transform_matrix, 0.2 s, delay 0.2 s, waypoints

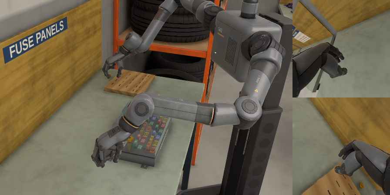R 536 -427 115, 0 1 -100, 99 -12 0, 36, tips 17 20 124, 26 73 124, 6 73 125, -13 40 67. L 713 358 168, -1 1 -100, -100 -6 1, 30, tips 17 -24 124, 26 -70 125, 6 -70 124, -13 -40 67. Base. Camera 884 1236 872, -28 -84 -46, -96 28 5
right matrix: 0.120 0.993 0.004 0.536 0.993 -0.120 0.007 -0.427 0.007 0.003 -1.000 0.115; gripper: 0.036; thumb: 0.017 0.020 0.124; index: 0.026 0.073 0.124; middle: 0.006 0.073 0.125; ring: -0.013 0.040 0.067
left matrix: 0.061 -0.998 -0.009 0.713 -0.998 -0.061 0.010 0.358 -0.011 0.008 -1.000 0.168; gripper: 0.030; thumb: 0.017 -0.024 0.124; index: 0.026 -0.070 0.125; middle: 0.006 -0.070 0.124; ring: -0.013 -0.040 0.067
base: 0.000 0.000 0.000

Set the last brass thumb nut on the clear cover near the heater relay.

right matrix: 0.045 0.999 0.001 0.525 0.999 -0.045 0.006 -0.530 0.006 0.000 -1.000 0.108; thumb: 0.017 0.021 0.124; index: 0.026 0.072 0.124; middle: 0.006 0.073 0.124; ring: -0.013 0.040 0.066
left matrix: 0.061 -0.998 -0.009 0.713 -0.998 -0.061 0.010 0.358 -0.011 0.009 -1.000 0.167; gripper: 0.031; thumb: 0.017 -0.023 0.124; index: 0.025 -0.071 0.125
base: 0.000 0.000 0.001
